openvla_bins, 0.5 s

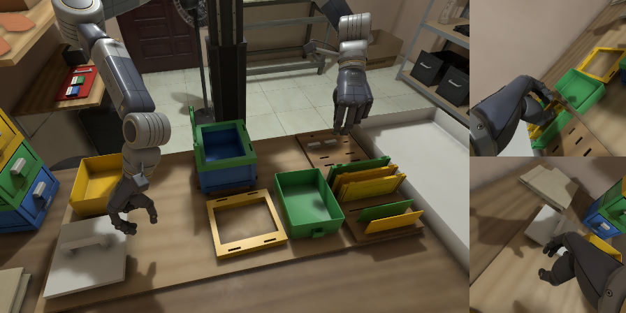R -214 154 594, 26 75 60, -94 35 -3, 34, tips 15 22 124, 24 71 126, 6 71 126, -10 40 66, -21 39 59. L 262 -73 652, 1 81 58, 12 -58 81, 16, tips 15 -31 124, 24 -62 125, 6 -62 125, -10 -40 66, -21 -39 59. Base. Camera 627, -2 -71 -70

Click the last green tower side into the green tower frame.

128 128 128 128 128 128 91 128 128 128 128 128 128 128 128 128 128 128 128 128 128 128 195 164 155 124 85 89 43 128 128 128 128 128 128 128 128 128 128 128 128 128 128 128 128 128 128
